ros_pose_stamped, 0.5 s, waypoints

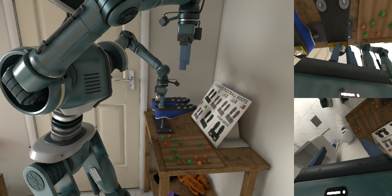R 413 52 487, 0 0 -100, 0 100 0, 110. L 258 479 170, 1 0 -100, 7 -100 0, 21. Base. Camera 475 -613 583, -26 91 -32, 96 28 2
right_pose: {position: {x: 0.4133, y: 0.0523, z: 0.4870}, orientation: {x: 0.000, y: -1.000, z: 0.000, w: 0.000}}
right_gripper: {position: 0.1100}
left_pose: {position: {x: 0.2575, y: 0.4791, z: 0.1696}, orientation: {x: 0.999, y: 0.035, z: 0.003, w: 0.000}}
left_gripper: {position: 0.0210}
base: {forward: 0.0000, left: 0.0000, turn_left: 0.000}

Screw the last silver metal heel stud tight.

right_pose: {position: {x: 0.4131, y: 0.0523, z: 0.4874}, orientation: {x: 0.000, y: -1.000, z: 0.000, w: 0.000}}
left_pose: {position: {x: 0.2570, y: 0.4787, z: 0.1810}, orientation: {x: 0.961, y: 0.277, z: 0.002, w: 0.002}}
base: {forward: 0.0001, left: -0.0001, turn_left: 0.000}
